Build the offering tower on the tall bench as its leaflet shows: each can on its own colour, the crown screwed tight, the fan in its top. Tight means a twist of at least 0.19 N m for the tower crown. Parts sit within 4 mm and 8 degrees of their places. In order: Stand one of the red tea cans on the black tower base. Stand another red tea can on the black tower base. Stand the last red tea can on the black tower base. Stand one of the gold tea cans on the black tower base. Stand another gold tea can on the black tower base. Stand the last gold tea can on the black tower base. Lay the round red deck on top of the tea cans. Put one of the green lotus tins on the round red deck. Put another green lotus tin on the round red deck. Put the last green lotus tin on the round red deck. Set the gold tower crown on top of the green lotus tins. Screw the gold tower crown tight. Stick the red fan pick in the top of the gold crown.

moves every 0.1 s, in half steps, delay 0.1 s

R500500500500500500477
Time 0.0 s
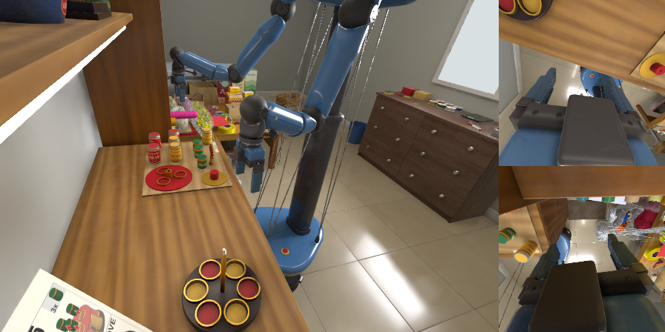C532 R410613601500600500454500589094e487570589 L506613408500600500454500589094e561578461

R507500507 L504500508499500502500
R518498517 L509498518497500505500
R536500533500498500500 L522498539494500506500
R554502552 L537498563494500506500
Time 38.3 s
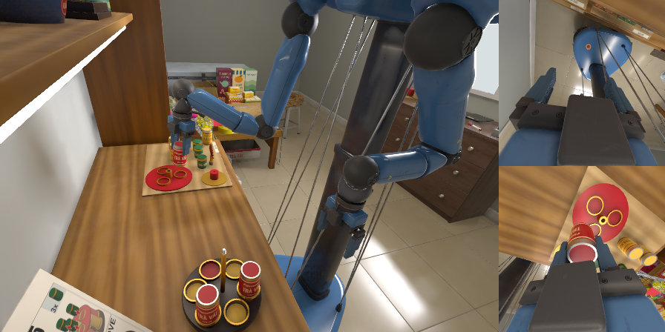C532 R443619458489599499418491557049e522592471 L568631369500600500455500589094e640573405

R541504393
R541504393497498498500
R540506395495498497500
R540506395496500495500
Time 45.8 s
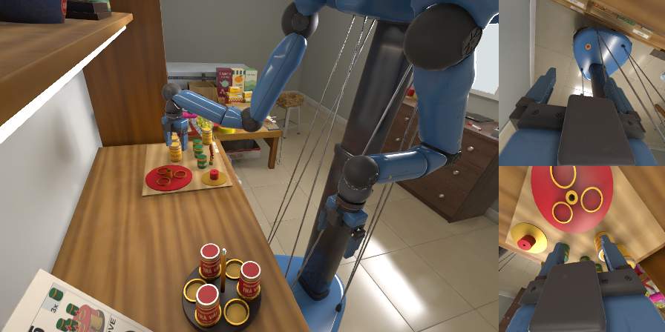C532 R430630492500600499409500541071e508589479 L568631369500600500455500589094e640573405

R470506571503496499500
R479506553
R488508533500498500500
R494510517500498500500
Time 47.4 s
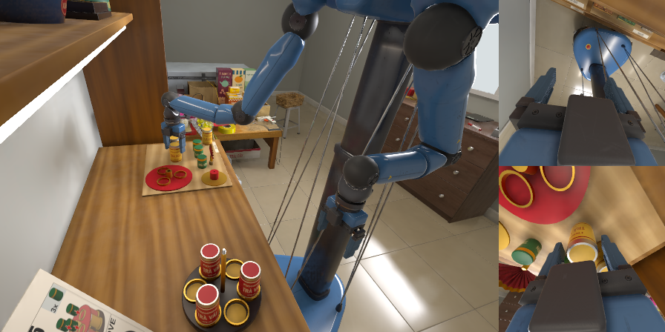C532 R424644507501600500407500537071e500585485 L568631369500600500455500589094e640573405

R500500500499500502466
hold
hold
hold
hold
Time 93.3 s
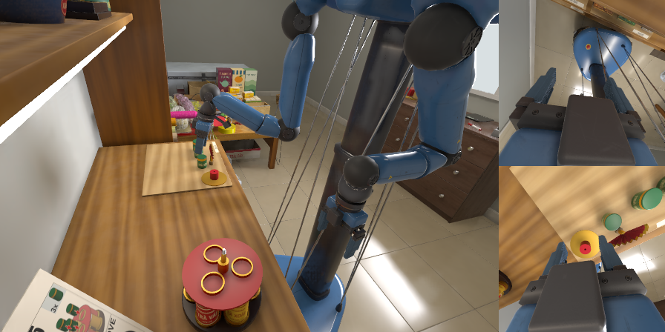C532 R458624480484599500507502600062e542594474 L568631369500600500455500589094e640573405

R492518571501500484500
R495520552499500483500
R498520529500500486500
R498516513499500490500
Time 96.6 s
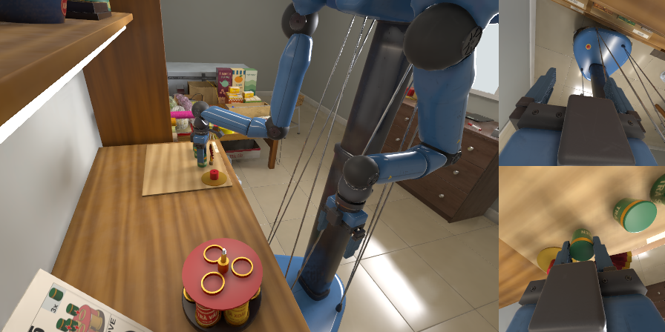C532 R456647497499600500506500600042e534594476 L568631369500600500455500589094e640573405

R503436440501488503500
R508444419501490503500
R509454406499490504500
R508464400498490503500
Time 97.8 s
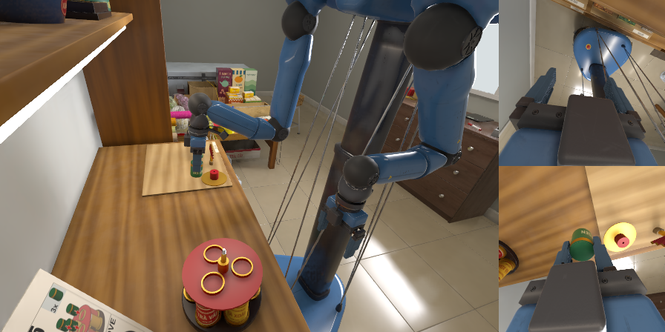C532 R461624439493600498483501598042e533594472 L569631369500600500455500589094e640573405

R502490391497488501500
R500490390497488501500
R502492391497490498500
R502494391497490498500
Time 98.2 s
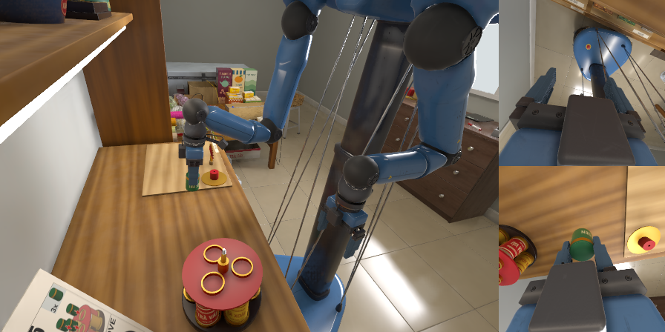C532 R461622416493600496474502597042e525592464 L568631369500600500455500589094e640573405

R504494391498490499500
R506494392498490499500
R509494391498488499500
R512496393501488498500
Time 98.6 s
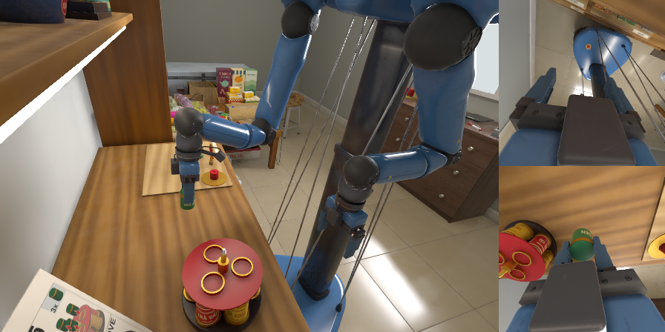C532 R462620392494600494467503594042e517588451 L568631369500600500455500589094e640573405

R517496394501490498500
R521496394499490497500
R531496398501490498500
R540498402501490498500
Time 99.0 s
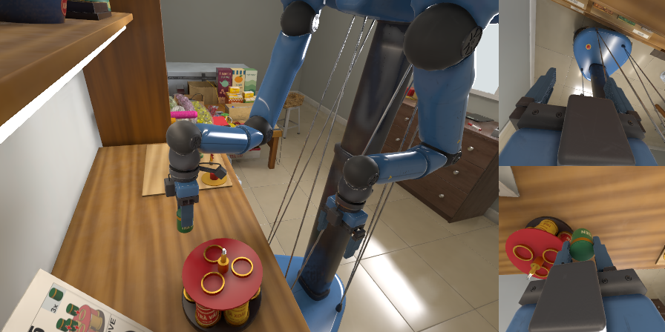C532 R466620369497600495460503591042e512581435 L568631369500600500455500589094e640573405

R548498405501490498500
R553498408501490498500
R555498419501488498500
R555500431501488498500
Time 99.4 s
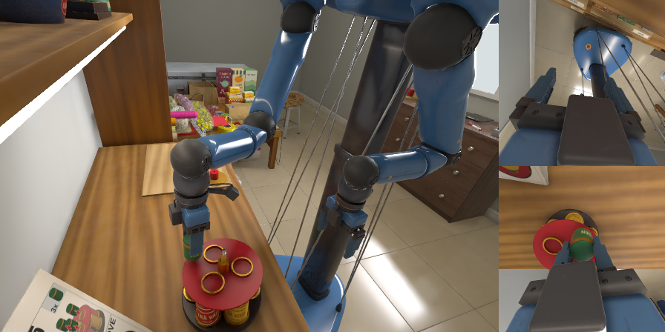C532 R476620348498600497453502588042e512571421 L568631369500600500455500589094e640573405

R548502448501490498500
R539504466504492498500
R525508480504492498500
R511510490
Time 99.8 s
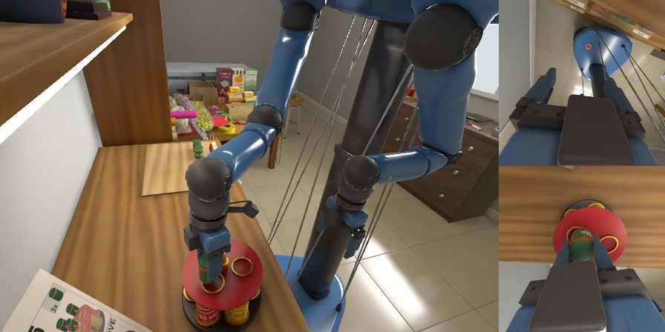C532 R487620336499600499446500584042e515564411 L569631369500600500455500589094e640573405

R505508496500498500500
hold
hold
hold
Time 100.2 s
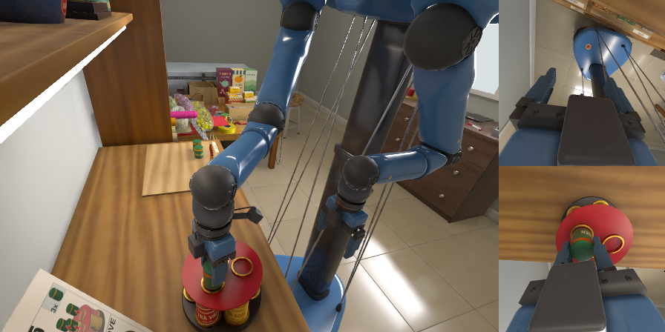C532 R488622334500600500444500583042e516562409 L568631369500600500455500589094e640573405

hold
R499504502
R498508499
R498510499
R500508500
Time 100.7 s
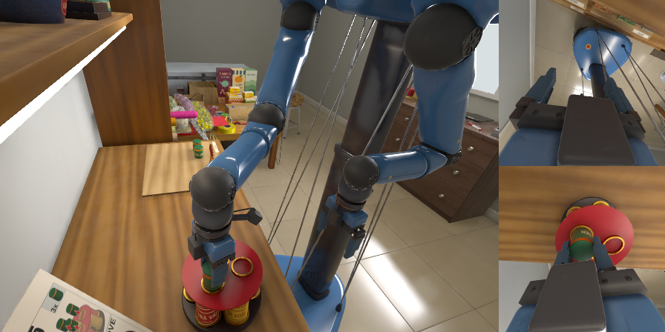C532 R488623334500600500444500583042e515562409 L568631369500600500455500589094e640573405

R502508501
R500508500498500499514
R500506500498500499510
hold
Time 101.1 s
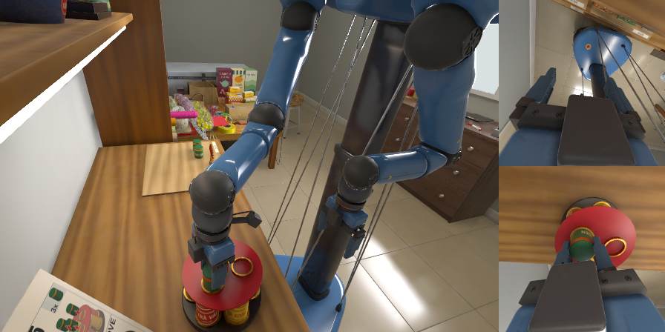C532 R488625334500600500444500583042e515562409 L569631369500600500455500589094e640573405

hold
hold
hold
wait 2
R500486500
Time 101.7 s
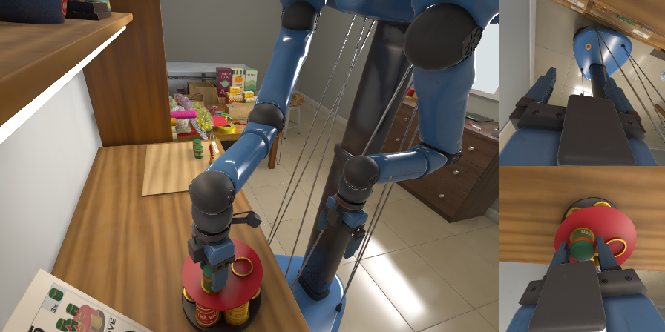C532 R488625334500600500444500583052e515562410 L568631369500600500455500589094e640573405

R499472502500500500510
R493462510499502502500
R486458525496508502500
R474468550496512502500
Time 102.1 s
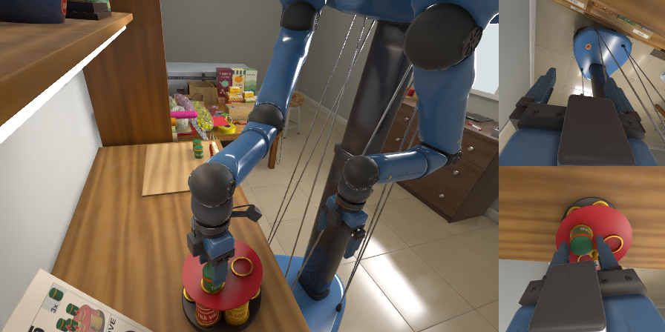C532 R488620335500600499445500583060e515564411 L568631369500600500455500589094e640573405

R465484575494514501500
R461496592494516501500
R462500599495518504500
R464500603495518504500
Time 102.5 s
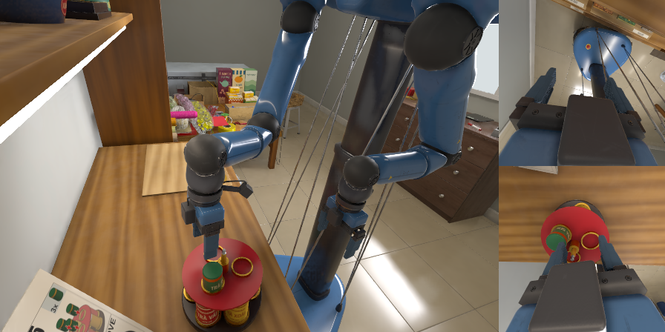C532 R481616350498600495453504588062e515575424 L568631369500600500455500589094e640573405

R467502602496516502500
R469502602496516502500
R471502603496518502500
R472504606498518503500
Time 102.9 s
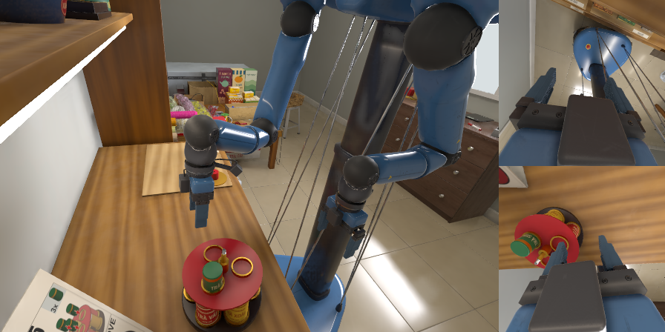C532 R474616372495599491465507593062e517585441 L568631369500600500455500589094e640573405

R474504605498516503500
R476504606499516504500
R478504607499516504500
R481504607501516503500
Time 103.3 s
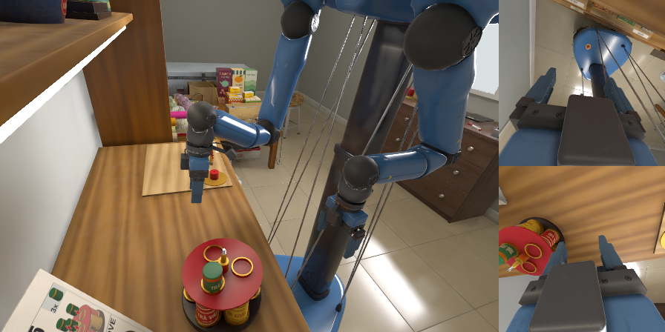C532 R468616395491599489477508597062e522591456 L568631369500600500455500589094e640573405

R482504605501518503500
R481504607501518503500
R481506607503516502500
R481506607503516502500
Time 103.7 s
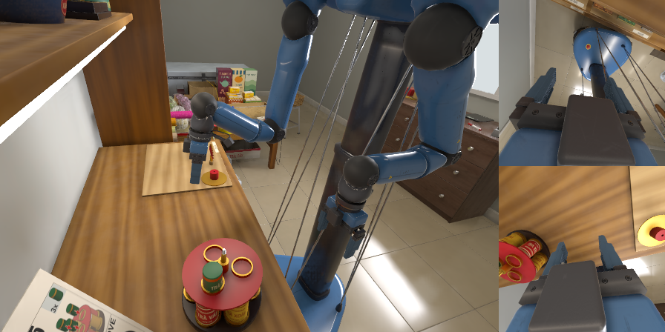C532 R464617419487599490489509599062e529593467 L568631369500600500455500589094e640573405

R479506608503518502500
R481508609504518501500
R482510608506516499500
R482510608506516499500
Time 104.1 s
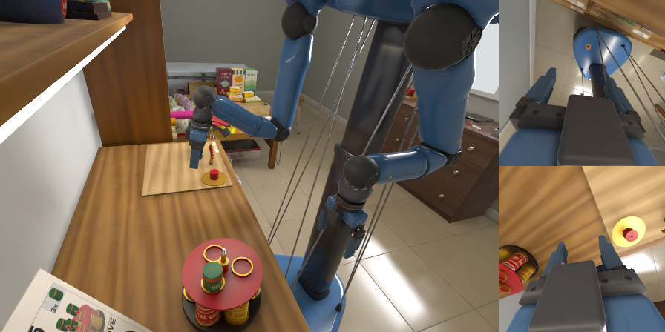C532 R460618442486599493502507600062e535594473 L568631369500600500455500589094e640573405

R481510609506518499500
R479512608506518499500
R479514608507516497500
R481514609505516496500
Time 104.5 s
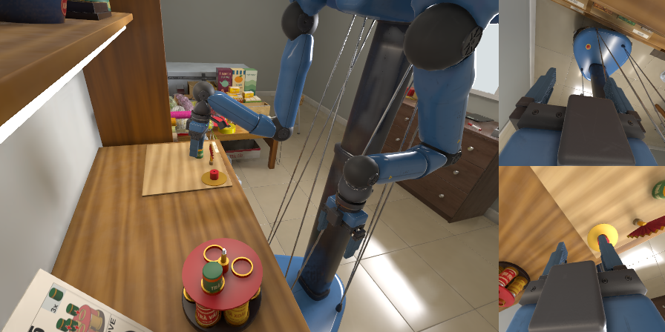C532 R456620466486599497514505599062e537594474 L569631369500600500455500589094e640573405

R482516608503518495500
R482520605503518495500
R481522607503516495500
R483526606502516494500
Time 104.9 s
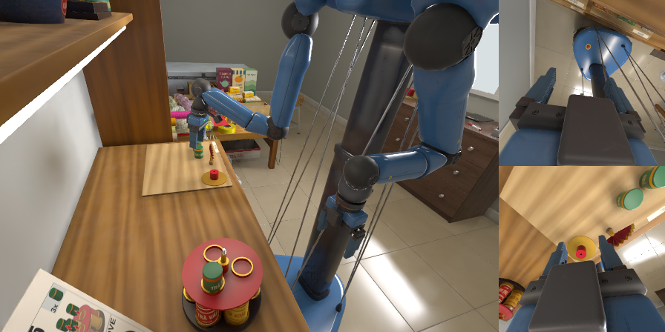C532 R452624489490599501527502596062e532594476 L568631369500600500455500589094e640573405

R485530603502518494500
R486538594502518494500
R488542581499516494500
R493542558499516494500
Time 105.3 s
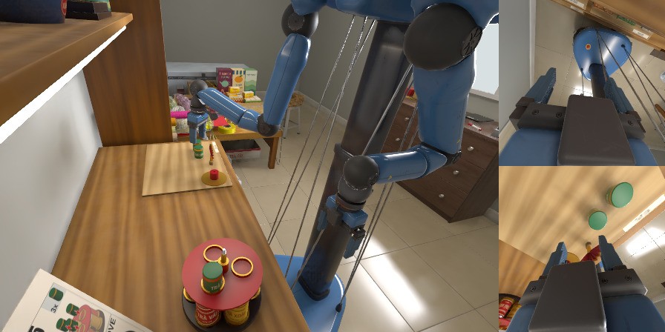C532 R449631511495600502539500592062e524593481 L568631369500600500455500589094e640573405

R497540534499514494500
R498534518499512494500
R500524507499510497500
R501512503501506498500
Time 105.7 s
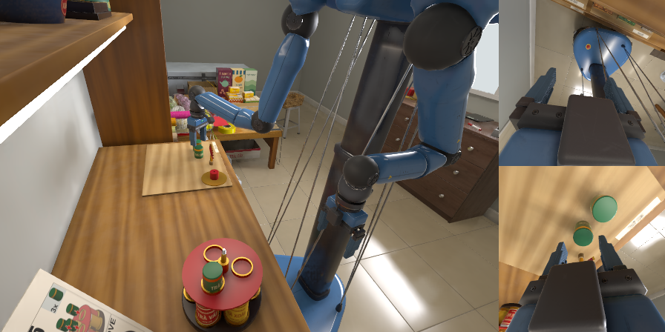C532 R448640520499600500548500587062e520592484 L568631369500600500455500589094e640573405

hold
hold
hold
R500512500
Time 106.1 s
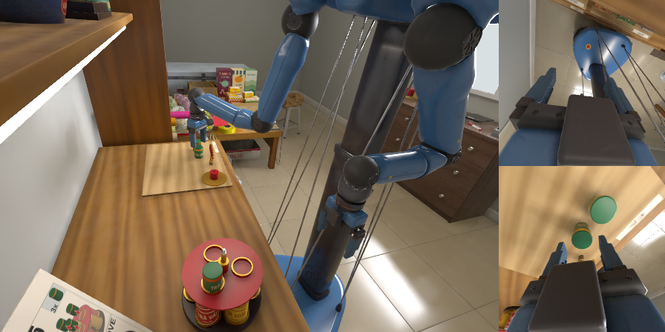C532 R448641520500600500551500586062e519591484 L568631369500600500455500589094e640573405

R500524500499500502500
R500534500
R500536500
R503530499
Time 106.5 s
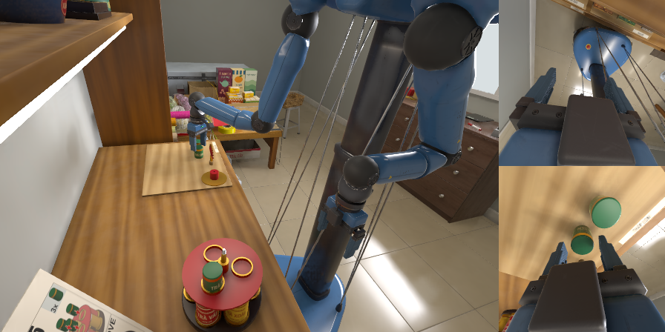C532 R448647520500600500551500586062e520592484 L568631369500600500455500589094e640573405

R502518501
R500508500
hold
hold
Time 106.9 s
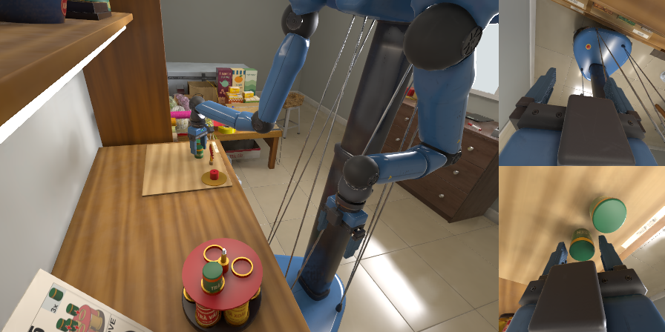C532 R448650520499600500551500586062e520592484 L568631369500600500455500589094e640573405

R500498500500500500469
R500500500
hold
hold
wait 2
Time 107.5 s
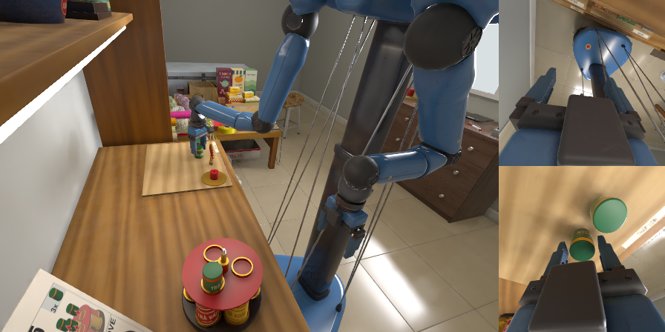C532 R448651520499600500551500586051e520592484 L568631369500600500455500589094e640573405

hold
hold
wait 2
R500486500
R501470498500498500500
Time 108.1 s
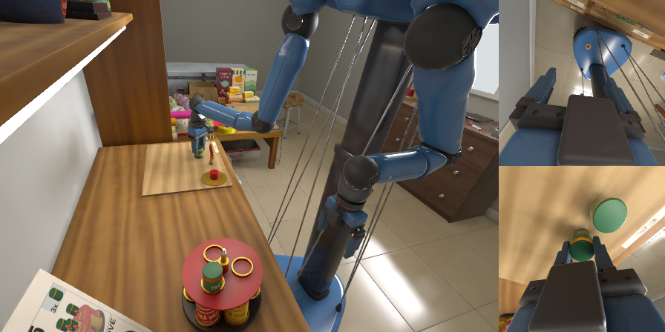C532 R449650520500600500551500586042e520592484 L568631369500600500455500589094e640573405

R503450485502496504500
R506434468504492505500
R514432445502492504500
R521440423501492506500
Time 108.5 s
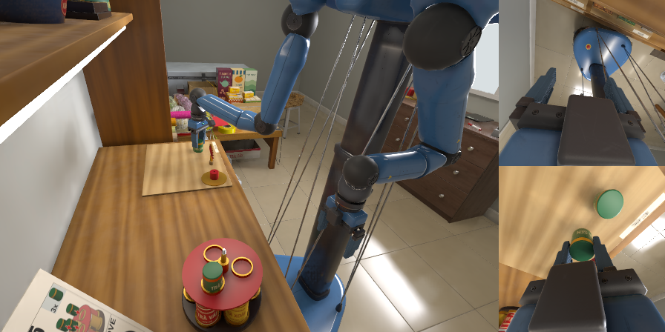C532 R449638515497600502547500588042e523592482 L568631369500600500455500589094e640573405

R526450409500490507500
R527460403498490506500
R528470402499492504500
R530476400498492503500
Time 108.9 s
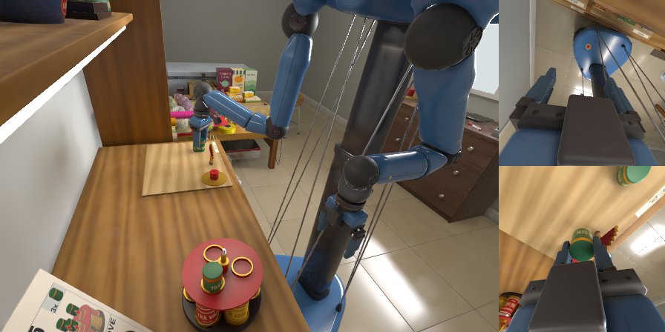C532 R455628495492600502541501591042e533594476 L569631369500600500455500589094e640573405

R532478397497490505500
R532482397497490505500
R534486396495492504500
R536488397493492503500
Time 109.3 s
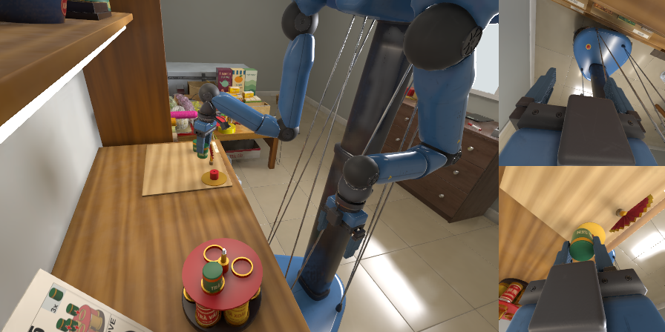C532 R462624473488599501535503594042e543594475 L568631369500600500455500589094e640573405

R538488398492490502500
R539490396493490500500
R540492395493490500500
R539494396494490498500
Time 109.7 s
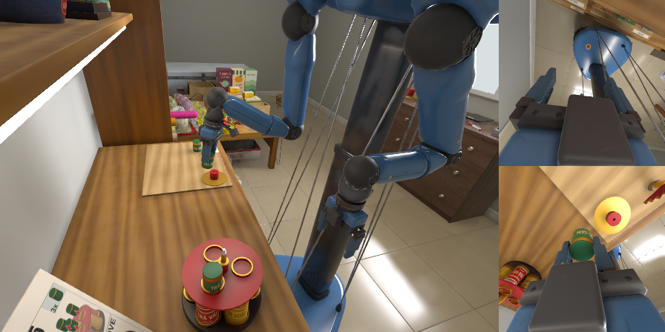C532 R470621451487599496528508596042e548594477 L569631369500600500455500589094e640573405

R539496396494492498500
R540496395493492496500
R542496396493490496500
R542496396496490495500
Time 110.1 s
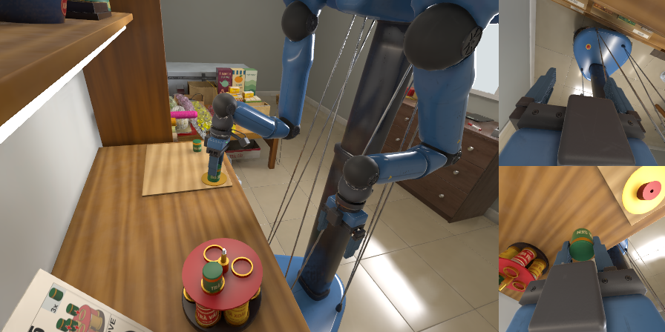C532 R479620428488599492522511597042e544594479 L569631369500600500455500589094e640573405

R539498396498490496500
R539500396498492496500
R540500395499492494500
R540498395499490494500
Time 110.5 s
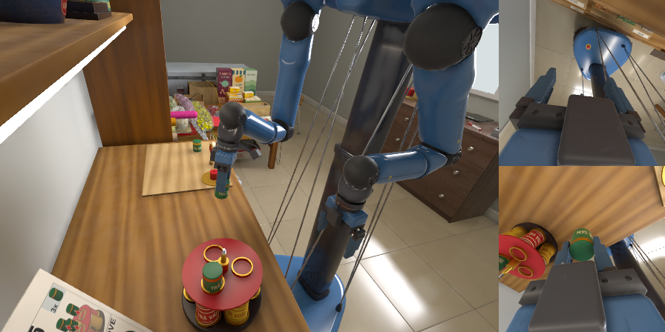C532 R488620406491599490516511598042e537594472 L568631369500600500455500589094e640573405

R537498395501490496500
R534500396501492496500
R533500395503492495500
R533498395503490495500
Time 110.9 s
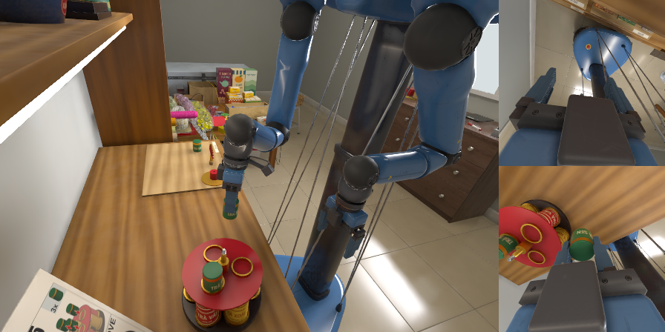C532 R496620383495599491509509599042e531592458 L568631369500600500455500589094e640573405

R530498395502490497500
R526500395504492498500
R522500400504492498500
R520498408504492498500
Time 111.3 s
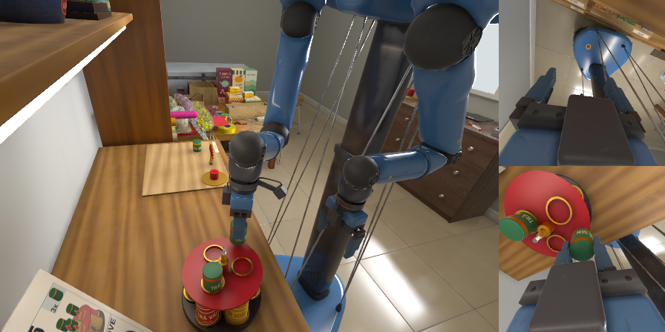C532 R502620361498600495503505600042e527586439 L568631369500600500455500589094e640573405

R514500428504492498500
R508502448504492498500
R504508469504492498500
R502512487503494499500
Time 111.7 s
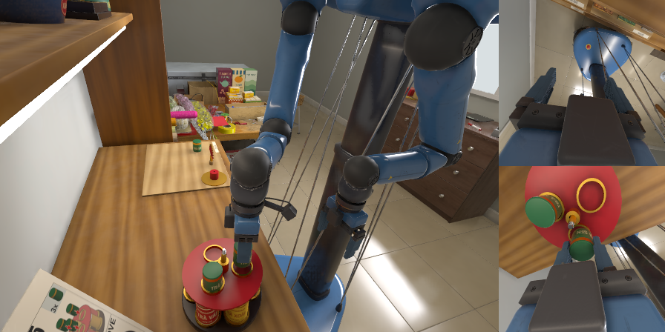C532 R505620347500600499496501600042e525578424 L569631368500600500455500589094e640573405

hold
R500502500
hold
hold
hold
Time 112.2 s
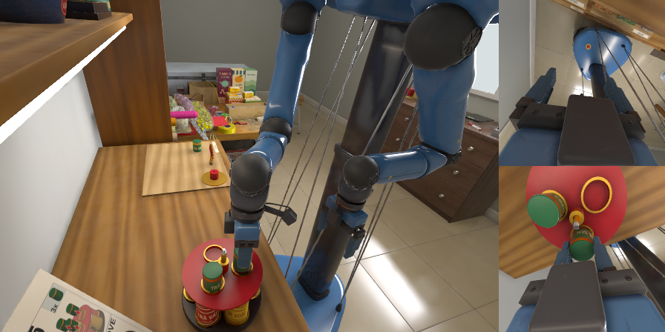C532 R505622346500600499495501600042e525576422 L569631369500600500455500589094e640573405

R502504501
R502508501502500501500
R500510500
R500510500
R500510500
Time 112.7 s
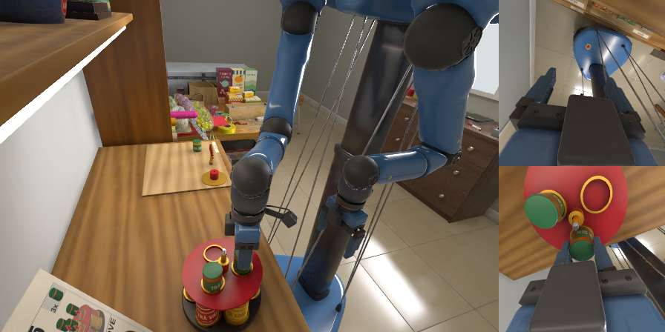C532 R505624346500600500495500600042e525576422 L568631369500600500455500589094e640573405

R500510500500500500515
R500506500500500500510
hold
hold
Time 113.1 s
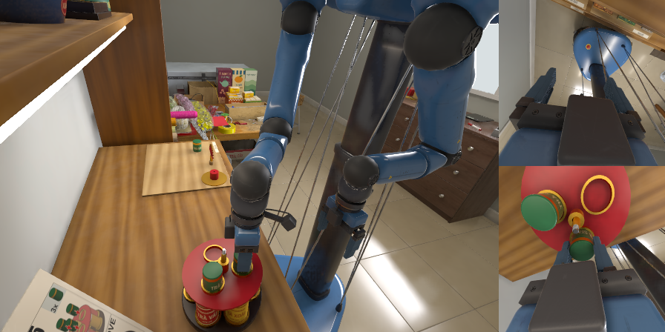C532 R505626346500600500495500600042e525576422 L568631369500600500455500589094e640573405

hold
hold
hold
hold
R499486502
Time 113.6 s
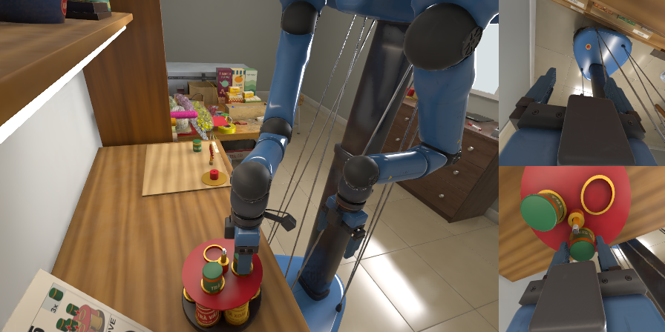C532 R505626346500600500495500600052e525576422 L568631369500600500455500589094e640573405

R499470502500500500510
R499458504497502501500
R497454512496504499500
R488470540494504501500
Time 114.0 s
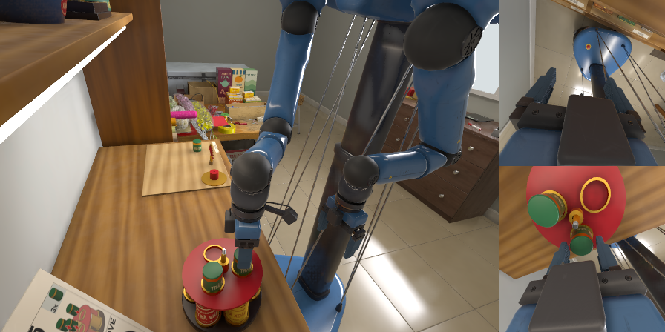C532 R505620346499600499495501600052e525576423 L568631369500600500455500589094e640573405

R478490570492504502500
R471500591491506503500
R470500600492506505500
R469502602492506505500
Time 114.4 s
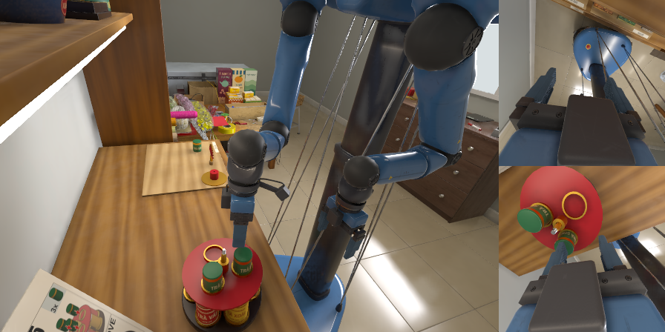C532 R501616359498600493499507600062e526584435 L569631369500600500455500589094e640573405

R468502601495506504500
R468502601495506504500
R468502601496506507500
R465502601496506507500
